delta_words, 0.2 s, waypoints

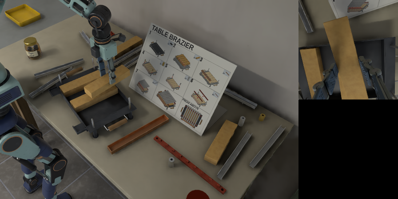R -174 807 910, -1 100 1, 70 1 -71, 53. Base. Camera 963, 0 72 69, 100 -1 0

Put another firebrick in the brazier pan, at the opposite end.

R right 1 up 3 near 54 tipnear 1 cw 6 close 12 B500500500
